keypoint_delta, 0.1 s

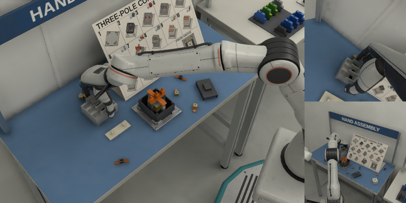R -188 1068 830, 0 100 0, -70 0 71, 69, tips 22 5 177, 22 128 178, 8 62 106, -14 57 94, -30 56 85. Base. Camera 1115, 0 79 62, 100 0 0

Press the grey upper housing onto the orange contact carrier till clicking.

R500505500503501497496501504t500500500i500500500m500500500r500500500l500500500 B500500500
